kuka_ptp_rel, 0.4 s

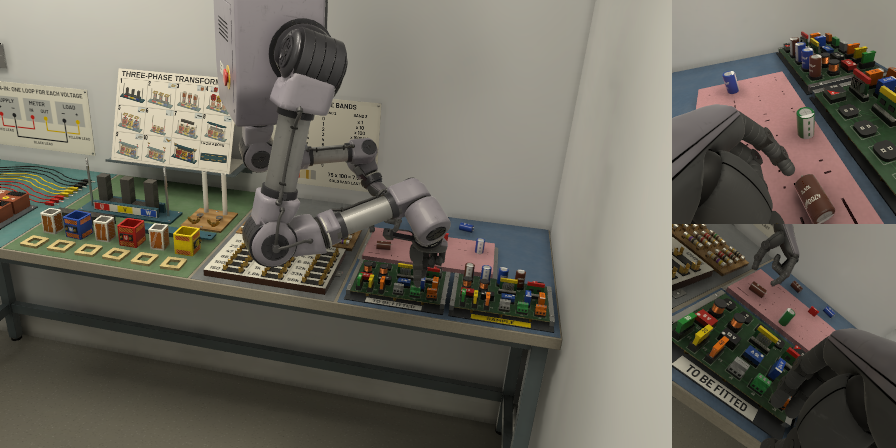R joints -20 3 126 36 -84 -55, 310 -184 112, 1 3 -100, 50 87 3, 26, tips 14 26 125, 22 67 125, 5 67 125, -11 40 66, -27 38 60. L joints -6 11 97 51 -73 -24, 377 197 45, -28 -39 -88, -86 51 5, 28, tips 15 -16 124, 23 -76 126, 5 -43 74, -11 -40 66, -27 -38 60. Torso joints 608. Base. Camera -284 -1360 844, 29 86 -42, 95 -30 3

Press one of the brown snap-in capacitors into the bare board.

R: PTP_REL {A1 0.02, A2 -0.09, A3 -0.01, A4 -0.05, A5 -0.03, A6 -0.04}
R: GRIP(26.2)
L: PTP_REL {A1 3.34, A2 -1.27, A3 -2.84, A4 1.24, A5 -5.98, A6 -15.54}
L: GRIP(25.7)
L: SET_thumb({thumb_x 0.6, thumb_y -0.7, thumb_z 0.1})
L: SET_index({index_x 0.1, index_y 3.3, index_z -0.5})
